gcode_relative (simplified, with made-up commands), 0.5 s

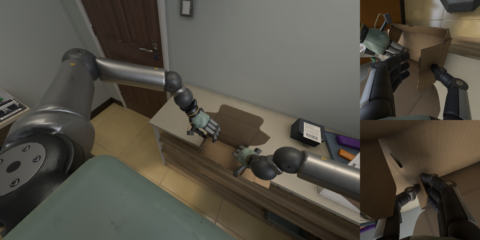R 524 -86 829, 57 16 -81, 13 95 28, 0, tips 0 -6 141, 23 9 146, 0 7 147, -23 5 146. L 482 89 924, 6 -59 -81, 2 81 -59, 45, tips 0 32 145, 23 -30 147, 0 -31 147, -23 -30 147. Base. Head 30 50. Camera 118 39 1447, 56 32 -77, 50 -87 0

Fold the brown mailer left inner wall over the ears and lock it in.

T1 G91 G1 X-0.3 Y0.3 Z0.2
T2 G91 G1 X4.5 Y-34.4 Z-29.8 A12.6 B0.1 C0.5 S44.0
